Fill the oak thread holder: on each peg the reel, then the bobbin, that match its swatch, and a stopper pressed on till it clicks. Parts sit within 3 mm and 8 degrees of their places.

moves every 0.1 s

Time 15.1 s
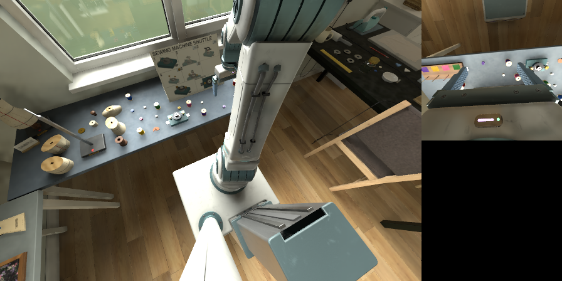C565 R514627374500600499410500457110e516517303

B500500426
B500500422
B500500419
B500500417
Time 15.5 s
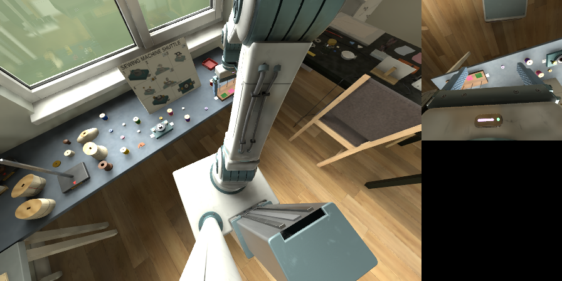C565 R514627374500600499410500457110e517517303

B500500415
B500500414
B500500414
B500500415
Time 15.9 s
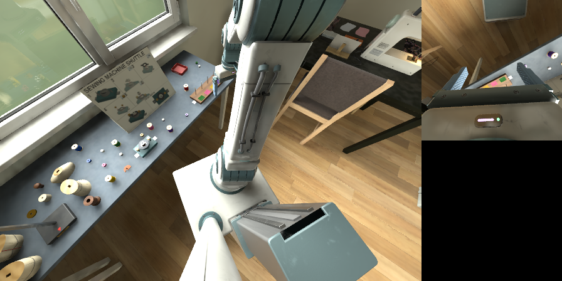C565 R514627374500600499410500457110e517517303

B500500416
B500500418
B500500420
B500500424
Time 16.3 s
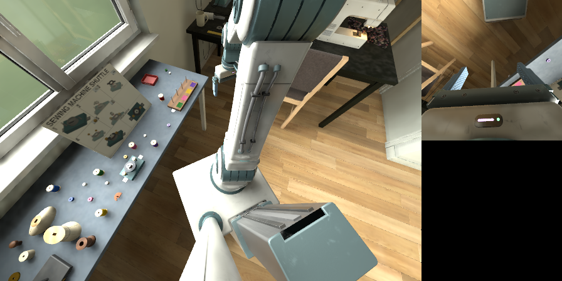C565 R514627374500600499410500457110e516517303

B500500427
B500500431
B500500436
B500500442
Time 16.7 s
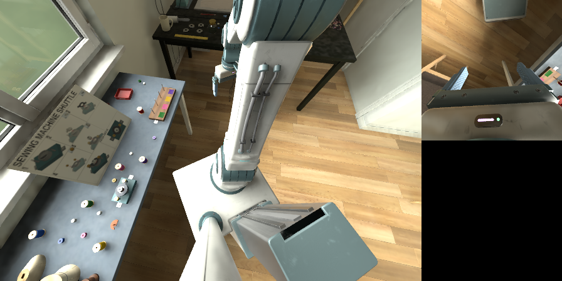C565 R514627374500600499410500457110e517517303

B500500448
B500500454
R499500500 B500500460
B500500467
